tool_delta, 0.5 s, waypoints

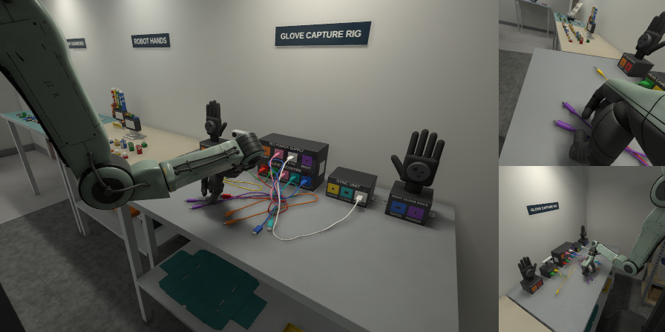R -138 440 728, -32 94 -12, -40 -2 92, 11, tips 22 35 128, 24 78 130, 8 52 89, -13 48 79. Base. Camera 467, 0 40 92, 100 -1 0

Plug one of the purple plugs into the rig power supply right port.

R499499527500500501494t500502499i500496499m499500499r500501499 B500500500
